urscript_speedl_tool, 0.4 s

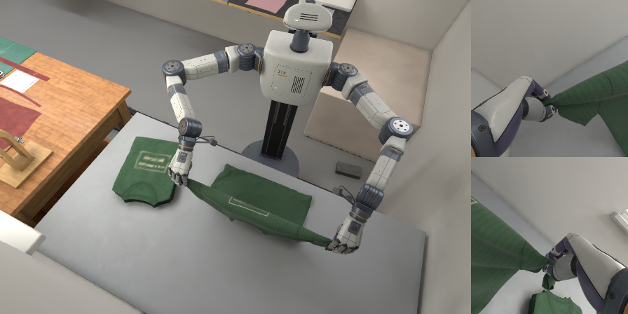R -167 1050 552, -7 96 -26, -24 -27 -93, 1, tips 13 36 125, 21 52 126, 3 53 126, -13 48 122, -27 49 109. L 386 1035 297, -22 96 -20, 41 27 87, 0, tips 15 -40 125, 22 -51 126, 5 -49 127, -12 -46 122, -28 -49 109. Base. Camera 1299, 3 84 54, 100 -4 0

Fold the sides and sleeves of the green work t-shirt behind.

speedl(in_tool([-0.017, 0.064, 0.107, 0.01, 0.00, 0.00]), a=5) # right
rq_move(255) # right
set_thumb([0.000, 0.000, 0.000]) # right
set_index([0.000, 0.000, 0.000]) # right
set_middle([0.000, 0.000, 0.000]) # right
set_ring([0.000, 0.000, 0.000]) # right
set_little([0.000, 0.000, 0.000]) # right
speedl(in_tool([-0.011, -0.058, 0.115, -0.03, -0.03, -0.01]), a=5) # left
rq_move(255) # left
set_thumb([0.000, 0.000, 0.000]) # left
set_index([0.000, 0.000, 0.000]) # left
set_middle([0.000, 0.000, 0.000]) # left
set_ring([0.000, 0.000, 0.000]) # left
set_little([0.000, 0.000, 0.000]) # left
set_base([0.000, 0.000, 0.000])
